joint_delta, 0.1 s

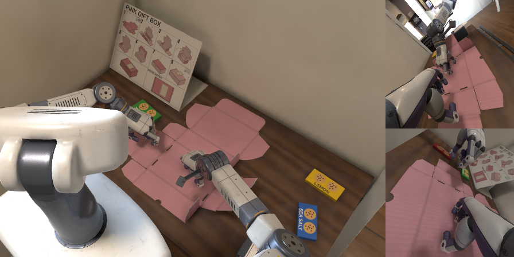R joints 51 6 -85 76 54 -44 -3, 462 155 759, 1 0 -100, 27 96 0, 30, tips 16 16 107, 16 78 107, 6 44 74, -10 40 66, -21 39 59. L joints -2 63 -15 99 106 -58 -73, 421 327 830, 7 -16 -98, -32 93 -18, 31, tips 16 -16 107, 16 -79 108, 6 -44 74, -10 -40 66, -21 -39 60. Torso joints 725. Base. Camera -14 -301 1866, 45 42 -79, 67 -74 -1

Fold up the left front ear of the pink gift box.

R488491495468510522478501t501500501i499503502m500499500r500500500l500500500 L385521543525535520421501t500501500i500500500m500500500r500500501l500500500 T499 B500500500
